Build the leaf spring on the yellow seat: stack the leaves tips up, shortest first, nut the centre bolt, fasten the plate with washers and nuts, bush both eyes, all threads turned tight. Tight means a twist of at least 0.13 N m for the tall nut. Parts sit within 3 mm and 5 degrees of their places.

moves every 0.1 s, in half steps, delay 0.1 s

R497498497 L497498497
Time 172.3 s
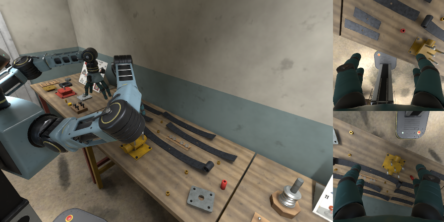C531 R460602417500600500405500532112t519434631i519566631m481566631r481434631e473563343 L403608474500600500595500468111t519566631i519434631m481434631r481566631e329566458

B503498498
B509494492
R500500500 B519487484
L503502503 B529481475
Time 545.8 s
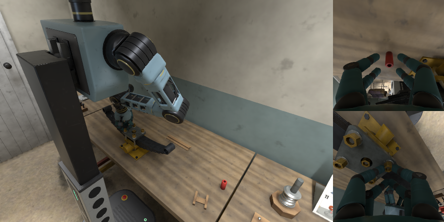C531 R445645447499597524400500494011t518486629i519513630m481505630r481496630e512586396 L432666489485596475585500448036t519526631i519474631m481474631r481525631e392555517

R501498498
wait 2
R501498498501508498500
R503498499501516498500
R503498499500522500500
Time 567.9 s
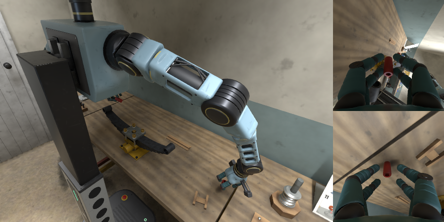C531 R573666372492595529403499476036t519474631i519526631m481526631r481474631e538548344 L418631511582546466547412496017t519517631i519483631m481482631r481518631e342574469

L415458392508466471500
L418474387510460476500m500506498r500495499
L428490390512458479500e540474313
L438502398511456481500e574488322
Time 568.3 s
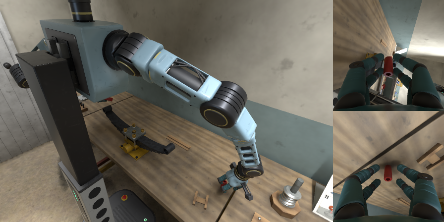C531 R573667371492595529403500476036t519474631i519526631m481526631r481474631e537550345 L406624497592534482535406498017t519517631i519483631m481482631r481518631e338570441

L449514408509456480500r500494498e604506346
L457524417507454479500e613512376
L465534429505456479500e603512411
L471542437505456479500m500506498
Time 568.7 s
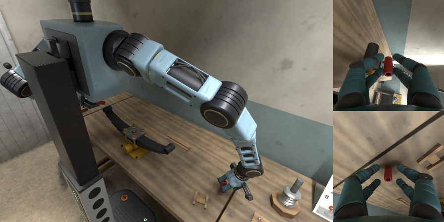C531 R574667370493595529403500476036t519474631i519526631m481526631r481474631e538550345 L397624483596525508525403499017t519517631i519483631m481482631r481518631e351569415

L477548450506456477500e563512465
L481554462504458476500r500494498e550516484
L486554474503460478500e537522498
L491550484502466482500m500507498e525524509
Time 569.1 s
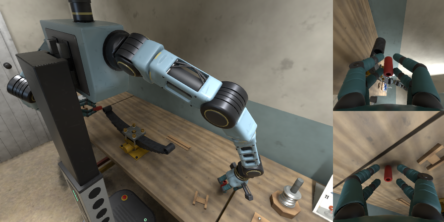C531 R574667370493596529403500476036t519474631i519526631m481526631r481474631e538550345 L392631475594512533513401501017t519517631i519483631m481482631r481518631e363571408

L496542492503474486500e513520511
L498532499501482490500r500493498e506516513
L497524501500488494500e502512511
L497516503499490496500
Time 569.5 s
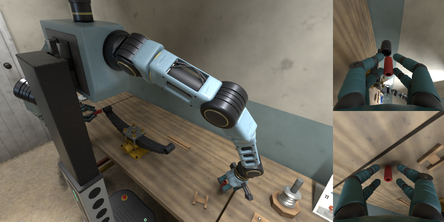C531 R574667370493596529403500476036t519474631i519526631m481526631r481474631e538550345 L391638473587502549503400500017t519517631i519483631m481482631r481517631e366574409

L497514501499492496500
L499510502
R499498502
L499504502
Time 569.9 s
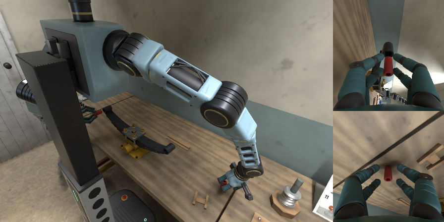C531 R574667371493595529403500476036t519474631i519526631m481526631r481474631e538550345 L391640473585500552500400500017t519517631i519483631m481482631r481517631e367576411

Lm500508498
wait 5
Lr500492497
hold
hold
